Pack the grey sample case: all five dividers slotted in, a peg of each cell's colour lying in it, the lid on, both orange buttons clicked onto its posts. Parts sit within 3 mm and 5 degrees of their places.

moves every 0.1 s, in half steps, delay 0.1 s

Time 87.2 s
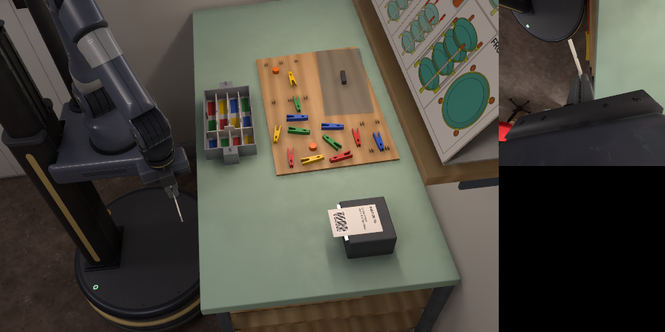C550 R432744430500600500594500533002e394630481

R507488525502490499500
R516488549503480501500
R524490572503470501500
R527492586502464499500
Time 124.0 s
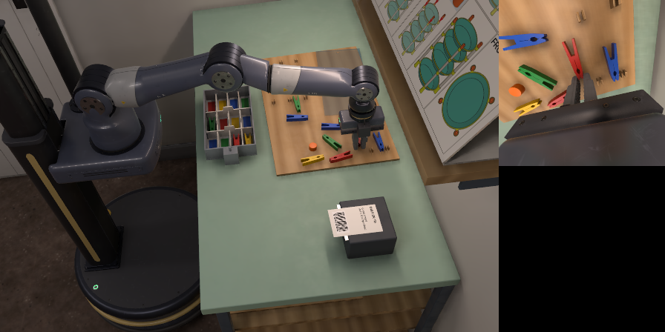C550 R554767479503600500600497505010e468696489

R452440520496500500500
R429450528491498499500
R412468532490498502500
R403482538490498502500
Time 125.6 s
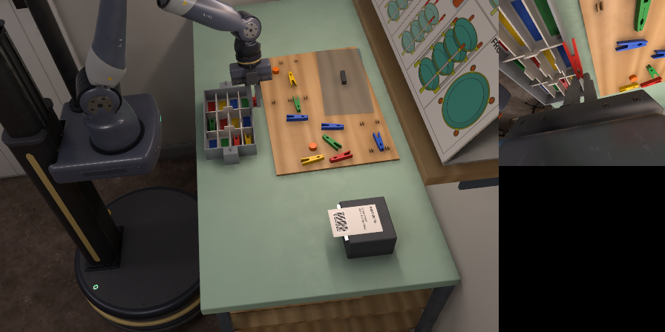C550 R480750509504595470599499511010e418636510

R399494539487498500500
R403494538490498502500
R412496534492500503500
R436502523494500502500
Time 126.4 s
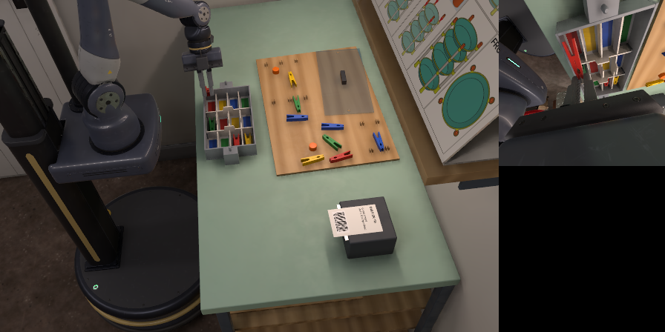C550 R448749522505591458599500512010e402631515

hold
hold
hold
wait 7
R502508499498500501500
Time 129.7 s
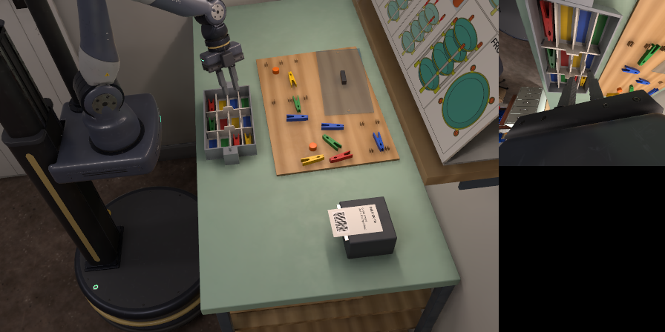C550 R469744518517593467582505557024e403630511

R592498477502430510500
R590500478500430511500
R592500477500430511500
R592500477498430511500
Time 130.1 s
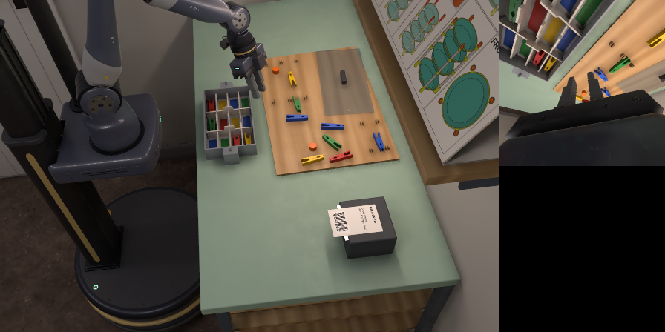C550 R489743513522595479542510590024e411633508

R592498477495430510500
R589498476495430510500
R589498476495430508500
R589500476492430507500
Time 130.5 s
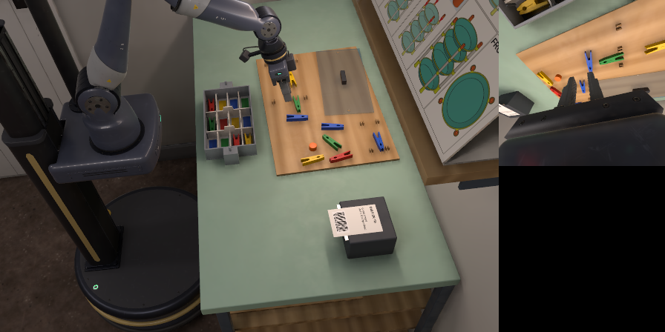C550 R506743509522597488497513599024e424638506

R587498476490430508500
R587498475489432506500
R590498473489430504500
R588498474488430502500
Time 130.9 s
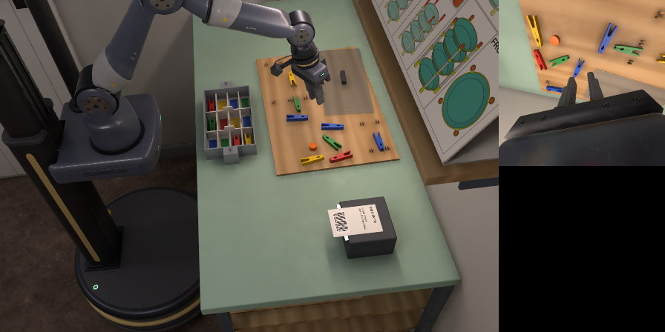C550 R528743503520598493442518580024e438648503

R588498474488432502500
R587500476487432500500
R589504476489432498500
R589516476488432496500
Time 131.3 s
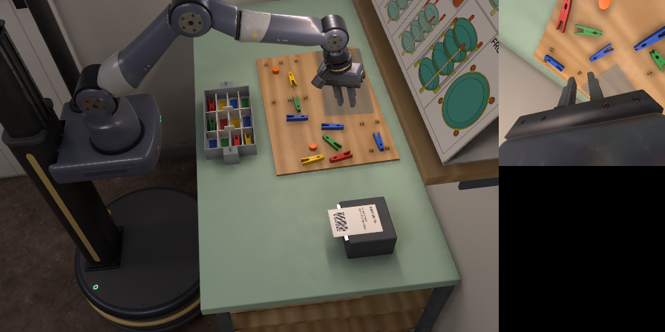C550 R548743497521598495410521538024e452662500

R585532475489434493500
R567554480492448495500
R546564487494464496500
R526556495497480497500
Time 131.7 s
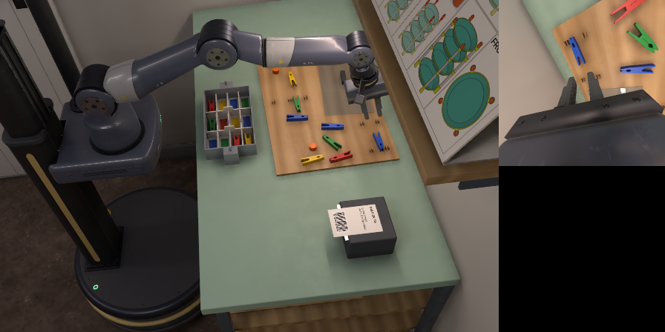C550 R565753493524597499403524496024e465685496

R509538497499494496500
R501516497
R499502498499500498500
hold
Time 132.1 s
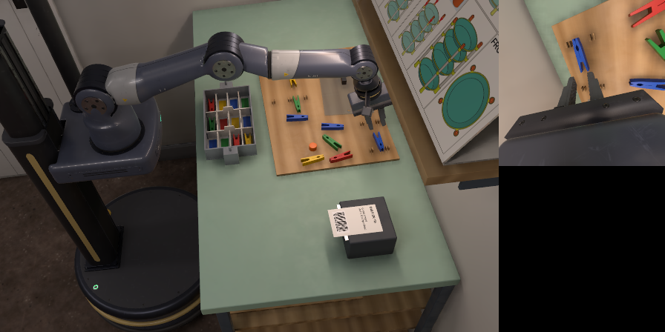C550 R567760492525597499404525490024e468693496

hold
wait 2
R496496501
hold
hold
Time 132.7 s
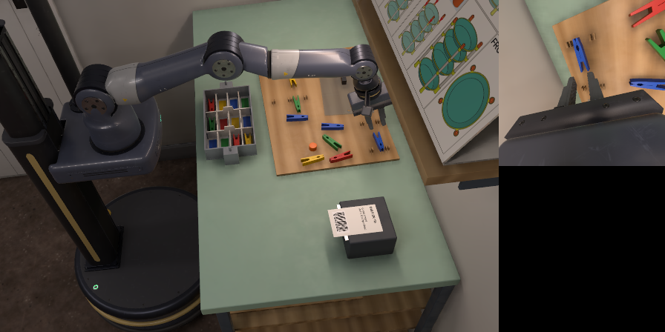C550 R567760492526597499404525489024e468693496

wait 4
R497498499
hold
hold
R497506499501500502500
R497514497
R497522497501500502500
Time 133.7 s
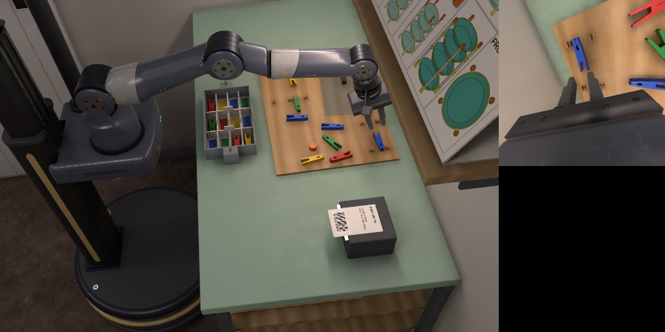C550 R567760492525597499404525490024e468694496

R497528499
R498526501
R498518501
hold
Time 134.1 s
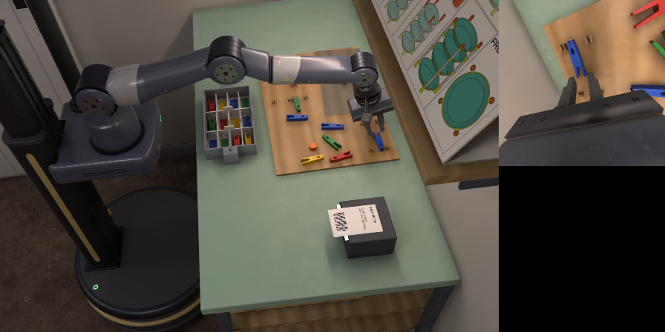C550 R567766492524597499403524490024e469697496

R497500499
R497498499500500500497
hold
R497498499500500500497
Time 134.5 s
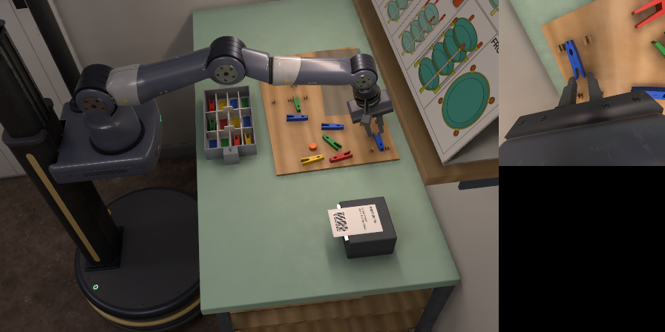C550 R567767492524597499403524490021e469697496

hold
R498500501500500500497
hold
hold
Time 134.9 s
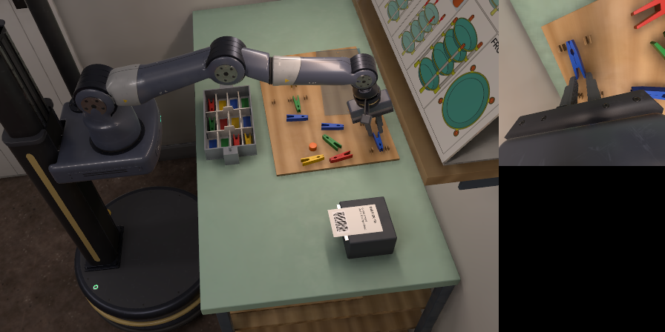C550 R567767492524597499403524490018e469697496

hold
R498486501
R496470501
R483450506503500501500
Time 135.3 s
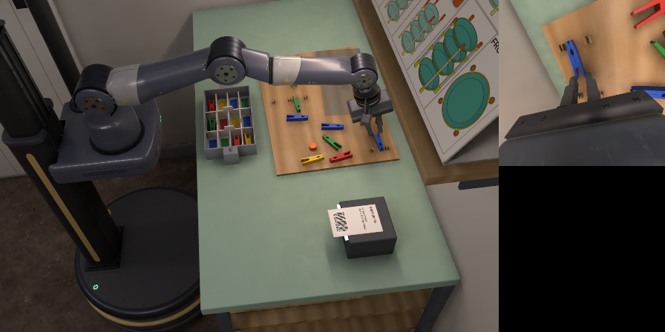C550 R567766492524597499403523490017e469697496

R462438514503500503500
R435444526506500504500
R411464537508500505500
R402480540509500507500
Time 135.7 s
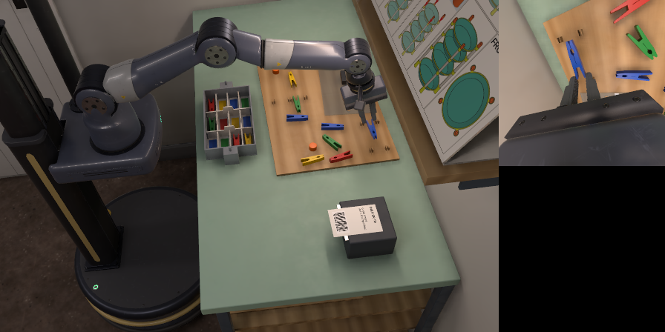C550 R559755495522598502403522490017e463680497

R401486543510500509500
R401492543510500509500
R398494542510500509500
R398494542512498509500
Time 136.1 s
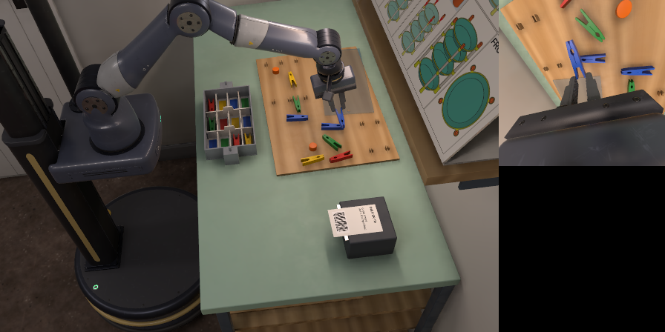C550 R538752505517598508402518492017e450660499

R401494543512498509500
R401494543510500509500
R399494544510500509500
R403492542509500507500
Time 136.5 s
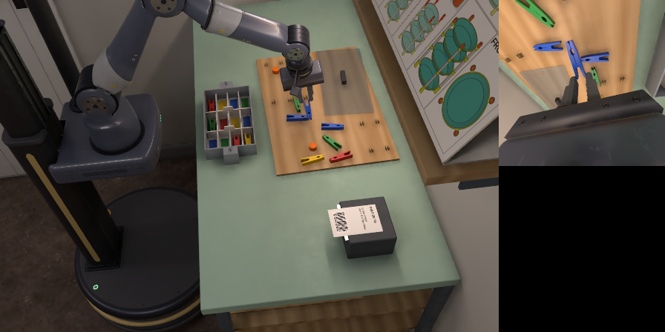C550 R516751514511598516401513492017e438647502

R402492540510500509500
R398494542510498509500
R401494543510498509500
R401494543510500509500
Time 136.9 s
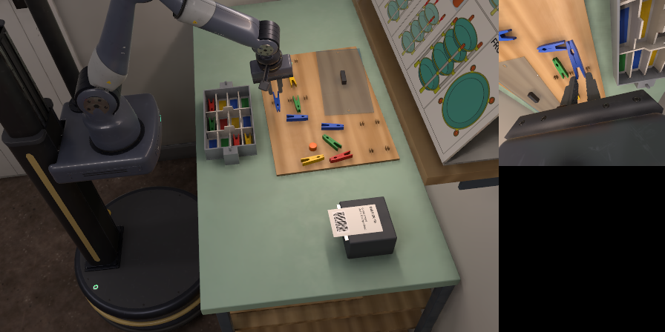C550 R495749523506597523401508493017e426639504

R402494540510500509500
R406496539509500507500
R417498535509498507500
R439500527508498505500
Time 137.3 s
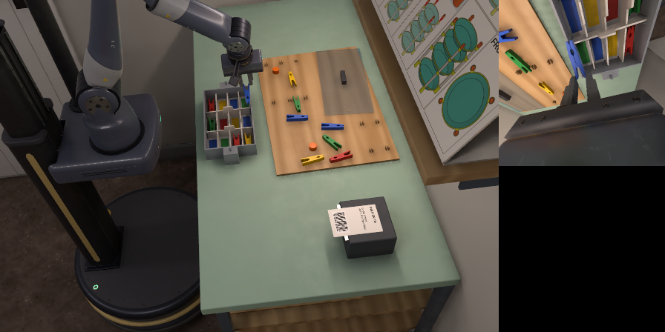C550 R473748533501596529400503493017e413633505

R463504516
R483504506
R494500500501500502500
hold
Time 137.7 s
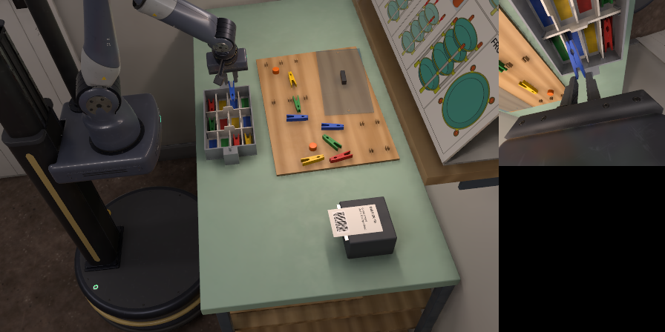C550 R464749537498594533400501493017e409631506

hold
hold
hold
R502500499
hold
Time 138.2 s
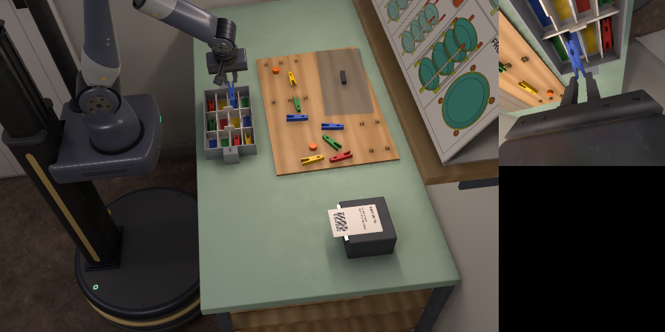C550 R464749537498594533400500493017e409632505

hold
R499500498
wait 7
R497508499498500501500
R497518499496500501500
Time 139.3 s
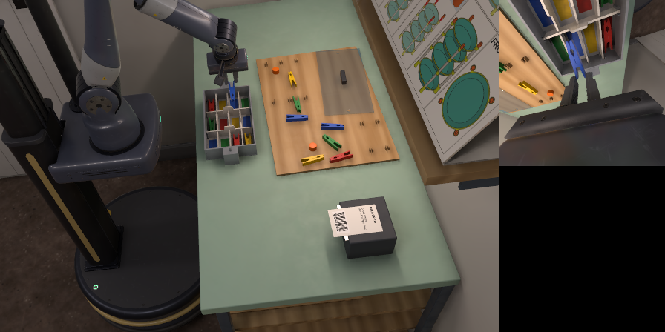C550 R464749537498594533400500493017e409632506

R498530501494500502500
R498540501494502500500
R497542499
R499534498
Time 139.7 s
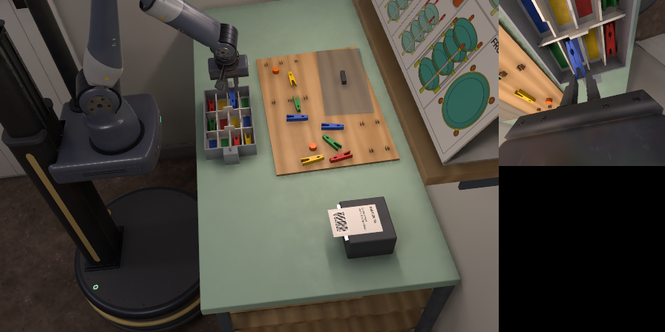C550 R464757537497596529400499494017e414634507

R499526498500500500500
R499516498500500500503
R499508498
hold
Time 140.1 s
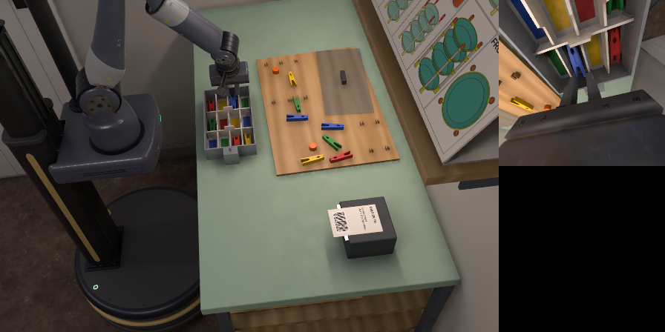C550 R464762537497596529400498493020e419636509

hold
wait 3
R501484502
R506470504498500501500
R527458516494498500500
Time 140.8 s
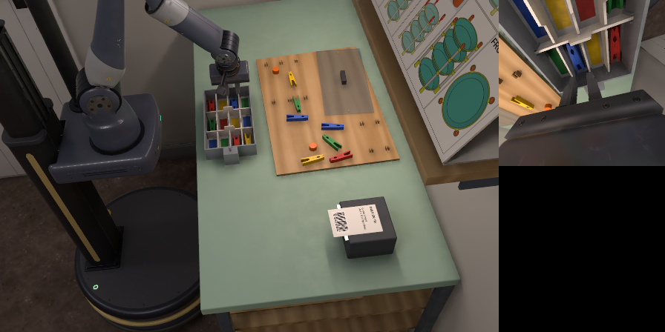C550 R464760537497596529400499494020e418636508

R550456531491496499497
R569466543489494498500
R582480549484494497500
R589492550484496497500
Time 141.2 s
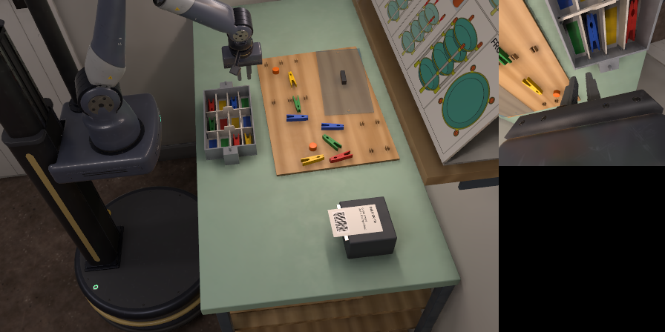C550 R476752544497598521400499490017e418636512

R590498552484496497500
R587504551483494495500
R587510551483494495500
R579520548486496497500
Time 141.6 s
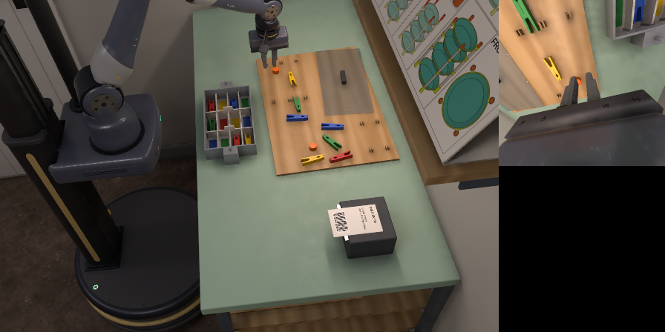C550 R496752556498600508401499487017e431645521

R568530539488496496500
R542532523
R517528511497498499500
R503514501499500498500
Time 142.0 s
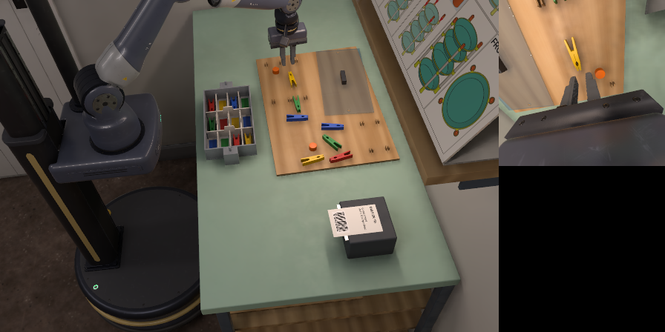C550 R509759563499600500401499484017e442658530

R499504498
hold
hold
hold
hold
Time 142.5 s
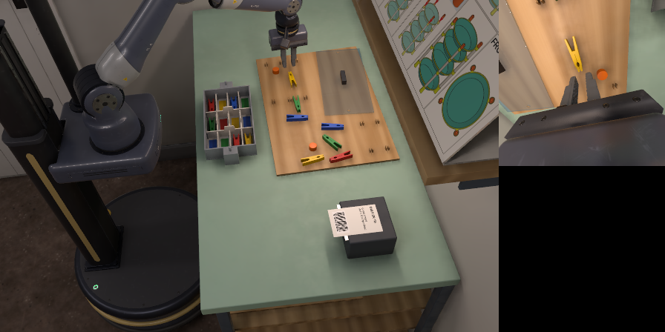C550 R509760563500600500401500484017e443660531

R497496497
hold
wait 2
R500506496
R502514495
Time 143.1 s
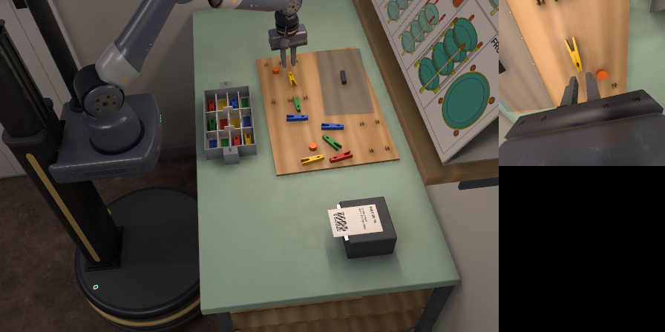C550 R509760563500600500401500484017e443659530

R500524496
R499528498
R499524498
R499516498
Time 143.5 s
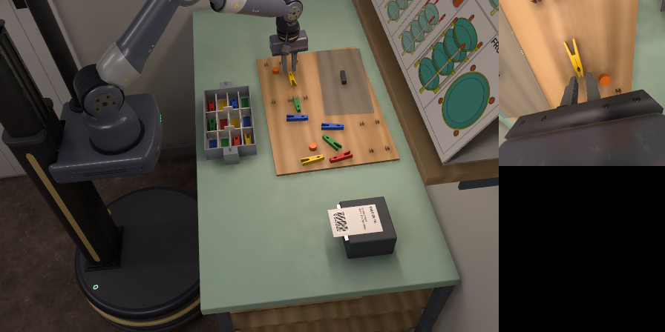C550 R510766563500600500401500484017e445662531

R497508499
hold
hold
R499498498500498500497
hold
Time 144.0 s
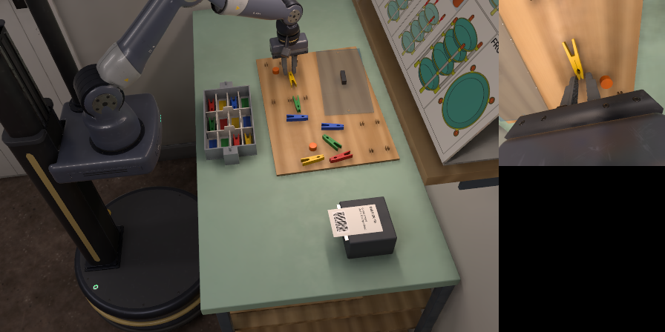C550 R510768563500600500401500484017e445663531

R497498497500500500497
hold
R499498498502500499497
hold
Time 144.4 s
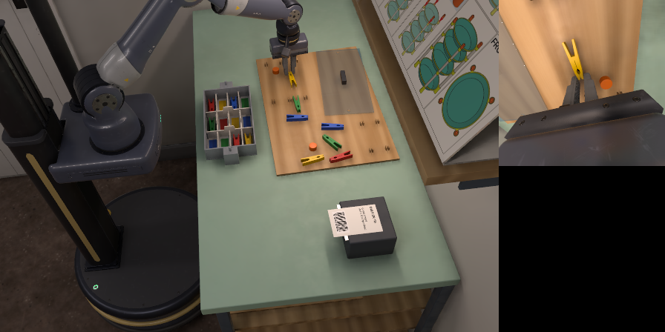C550 R509768563500600500401500484011e445663531

R499498498500500500500
hold
R497498499
hold
